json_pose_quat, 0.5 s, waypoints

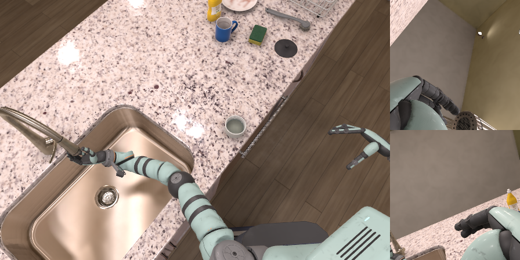R 305 -78 454, -20 90 -38, 97 25 8, 81, tips 13 -10 103, 18 89 104, 3 90 105. L 422 699 236, 13 24 96, 16 -96 22, 26, tips 13 -13 105, 13 -66 105, 6 -36 62. Camera 61 325 1190, 40 -3 -92, -6 -100 0
{"right": {"position": [0.305, -0.078, 0.454], "rotation": [0.422, -0.491, -0.668, -0.366], "gripper": 0.081, "thumb": [0.013, -0.010, 0.103], "index": [0.018, 0.089, 0.104], "middle": [0.003, 0.090, 0.105]}, "left": {"position": [0.422, 0.699, 0.236], "rotation": [0.071, -0.072, -0.119, -0.988], "gripper": 0.026, "thumb": [0.013, -0.013, 0.105], "index": [0.013, -0.066, 0.105], "middle": [0.006, -0.036, 0.062]}}

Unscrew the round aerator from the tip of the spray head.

{"right": {"rotation": [0.421, -0.491, -0.669, -0.366]}, "left": {"position": [0.421, 0.700, 0.237], "rotation": [0.110, -0.079, -0.115, -0.984], "gripper": 0.018, "thumb": [0.013, -0.018, 0.105], "index": [0.013, -0.058, 0.105]}}
